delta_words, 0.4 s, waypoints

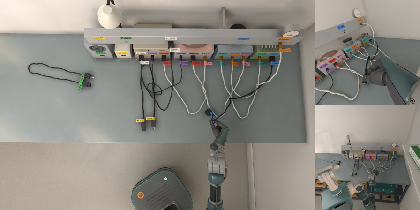R 271 1166 78, -38 60 70, 88 0 48, 0, tips 16 41 126, 16 55 127, 7 45 63, -10 43 56, -22 42 51. Base. Camera 2125, 0 99 13, 100 0 0

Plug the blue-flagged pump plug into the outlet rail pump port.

R right 3 down 33 near 39 tipaway 5 cw 5 tipleft 2 open 1t502526490i505474489m500499501r500500500l501498501 B500500500
